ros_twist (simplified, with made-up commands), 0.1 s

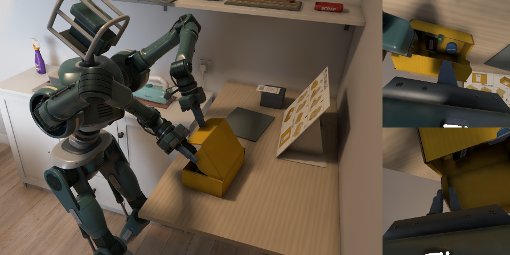R 505 -72 1043, 88 -5 -48, 8 100 4, 16. L 465 59 1099, 41 0 -91, 1 100 0, 0. Base. Camera 891 -959 1726, -36 78 -51, 90 43 3

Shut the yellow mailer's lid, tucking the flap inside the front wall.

right_twist: {linear: {x: -0.109, y: 0.001, z: 0.029}, angular: {x: -0.11, y: 0.23, z: 0.16}}
right_gripper: {position: 0.016}
left_twist: {linear: {x: 0.000, y: 0.000, z: 0.000}, angular: {x: 0.00, y: 0.00, z: 0.00}}
left_gripper: {position: 0.000}
cmd_vel: {linear: {x: 0.000, y: 0.000}, angular: {z: 0.00}}
